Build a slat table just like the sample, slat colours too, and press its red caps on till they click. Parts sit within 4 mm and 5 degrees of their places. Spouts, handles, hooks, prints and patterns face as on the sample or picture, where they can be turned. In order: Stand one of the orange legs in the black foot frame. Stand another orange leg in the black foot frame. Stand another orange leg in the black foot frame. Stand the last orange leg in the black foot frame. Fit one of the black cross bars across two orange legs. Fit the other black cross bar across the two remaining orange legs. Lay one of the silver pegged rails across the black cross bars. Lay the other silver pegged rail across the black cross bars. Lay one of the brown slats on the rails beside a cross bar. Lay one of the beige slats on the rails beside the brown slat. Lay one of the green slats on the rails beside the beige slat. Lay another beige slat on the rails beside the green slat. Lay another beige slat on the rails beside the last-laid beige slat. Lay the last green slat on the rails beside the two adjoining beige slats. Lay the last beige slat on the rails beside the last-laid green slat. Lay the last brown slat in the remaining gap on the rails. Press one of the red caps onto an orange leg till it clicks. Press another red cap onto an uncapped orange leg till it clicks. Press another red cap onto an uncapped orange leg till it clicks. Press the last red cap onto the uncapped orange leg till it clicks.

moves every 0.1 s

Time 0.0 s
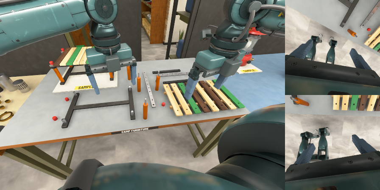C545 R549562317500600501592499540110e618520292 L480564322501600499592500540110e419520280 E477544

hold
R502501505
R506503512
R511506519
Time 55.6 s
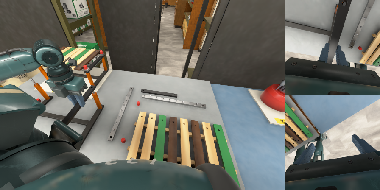C545 R622567249501600500587499451110e624526175 L438592326501600500598499480021e379542278 E530545

L500506500
L500505500
L500505500
L500506500
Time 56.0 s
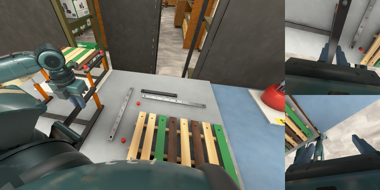C545 R622567249501600500587499451110e624526175 L438594326501600500598499480021e379542278 E530545

L500506500
L500505500
L500505500
L500505500
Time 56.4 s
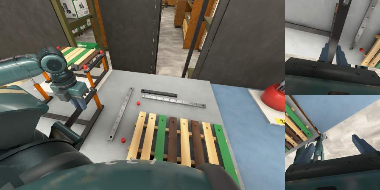C545 R622567249501600500587499451110e624526175 L438597326501600500598499480021e379542278 E530545

L500505500
L500504500
hold
L500500500
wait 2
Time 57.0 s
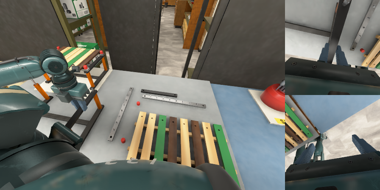C545 R622567249501600500587499451110e624526175 L437598326501600500598499480021e379541278 E530545

hold
hold
hold
L500500500500500500511
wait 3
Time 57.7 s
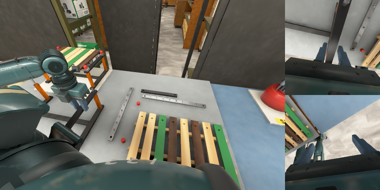C545 R622567249501600500587499451110e624526175 L437598326501600500598499480032e379541278 E530545

hold
hold
L500490500500500500505
L502481502500501500500
L511481509500507500500
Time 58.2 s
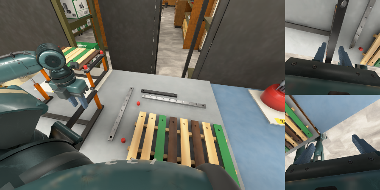C545 R622567249501600500587499451110e624526175 L438593326501600500598499478037e379541278 E530545

L522488517500513500500
L529495523500517501500
L532499525500518501500
L533501525500519500500
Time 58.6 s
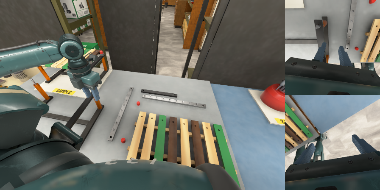C545 R622567249501600500587499451110e624526175 L451591336500600499589499455037e385540295 E530545

L533503525500519500500
L533506525500519500500
L533509525500519500500
L532510525501519499500
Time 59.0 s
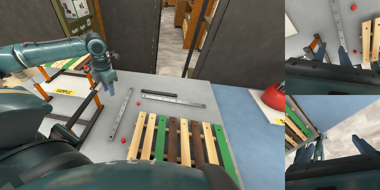C545 R622567249501600500587499451110e624526175 L465594347500600499572499431037e396539312 E530545

Re500500500 L532510525501519499500e528498528
L533511525500519500500
L533511525500519500500
L532511524501519500500
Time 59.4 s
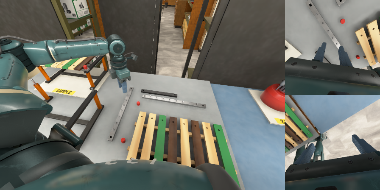C545 R622567249501600500587499451110e624526175 L479598358501600499550499413037e409539324 E530545

L532510525501519500500
L533511525500519500500
L533511524500519500500
L533511524501520500500e537501515
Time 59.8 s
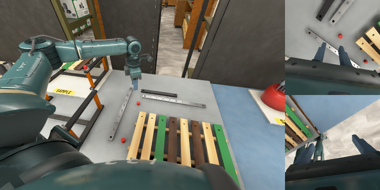C545 R622567249501600500587499451110e624526175 L493603368500600499523499403037e424541333 E530545

L532511524501519499500
L532510525501519499500
L531511524500518500500
L528510521500517500500
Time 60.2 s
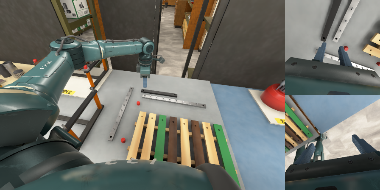C545 R622567249501600500587499451110e624525175 L507608379501600499495499400037e442543338 E530545

L524508518500514500500
L518506514501511500500
L513504510501508500500
L507502505
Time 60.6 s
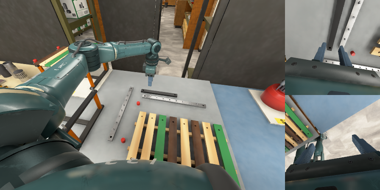C545 R622567249501600500587499451110e624525175 L514610384501600499480499402037e454545339 E530545

hold
hold
hold
L505506499
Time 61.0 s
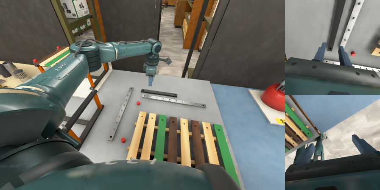C545 R622567249501600500587499451110e624525175 L514610385501600500481500402037e455545339 E530545

L512512498
L518519496
L522522496
L522523495
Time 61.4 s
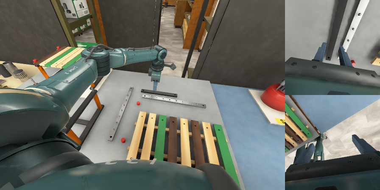C545 R622567249501600500587499451110e624525175 L523618383501600499481500402037e462550338 E530545

L519521496
L513520497
L508517499
L503514499
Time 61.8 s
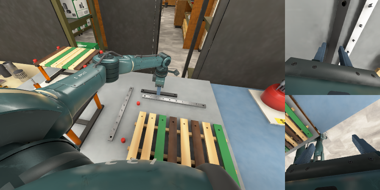C545 R622567249501600500587499451110e624525175 L528627382501600499481500402037e470554336 E530545

L501511500e503502498
hold
hold
L500500500
hold
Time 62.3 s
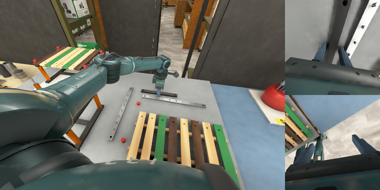C545 R622567249501600500587499451110e624526175 L528629382501600500481500402037e471555336 E530545

L500500500500500500463
hold
hold
hold
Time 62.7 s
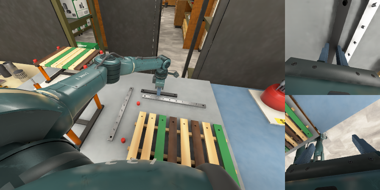C545 R622567249501600500587499451110e624526175 L528629382501600500481500402021e471555336 E530545

hold
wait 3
L500490500
L498480500
L486473500500496500500
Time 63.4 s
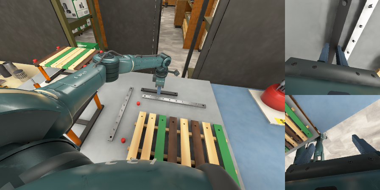C545 R622567249501600500587499451110e624526175 L527625382501600500481500402021e469553336 E530545

L471473498500493500500
L458476498500490499500
L450481497499488500500e447487502
L447483496499486500500e446486497
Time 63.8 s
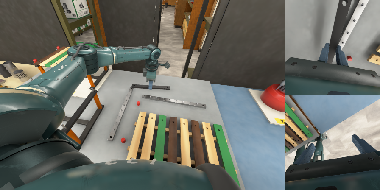C545 R622567249501600500587499451110e625526175 L511615381501600500495500400021e449547338 E530545

L448484494499486500500
L448483494500487500500
L449483494500487500500
L449483494500487500500
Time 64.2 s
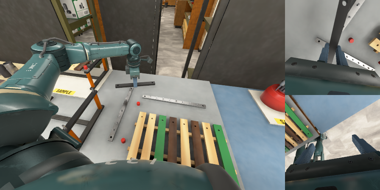C545 R622567249501600500587499451110e625526175 L489608378501600500515500401021e427543334 E530545

L448483493499487501500
L448483493499487500500
L448483492500487500500
L448484491500487500500
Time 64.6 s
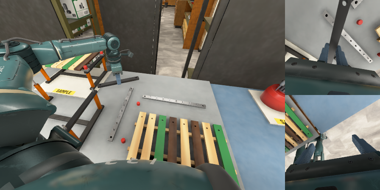C545 R622567249501600500587499451110e624526175 L466601375501600500534500406021e409541324 E530545

L449484491499487501500
L448483491499486500500
L448483490500486500500
L449483489500487500500
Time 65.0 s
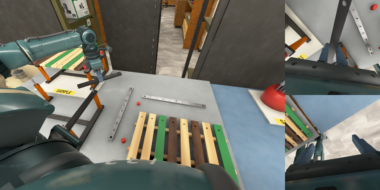C545 R622567249501600500587499451110e625526175 L444594371502600500552499415021e395540312 E530545

L449483488500487501500
L449483488500487501500
L450484487500487500500e483502472
L450484487499487500500e484504473
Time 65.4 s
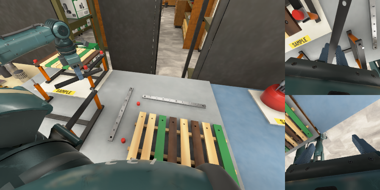C545 R622567249501600500587499451110e624526175 L422586366501600501568500427021e386539299 E530545

Re500500500 L449485486499486500500e487506474
L449489486500486500500
L448495485500487500500
L447500484500486501500
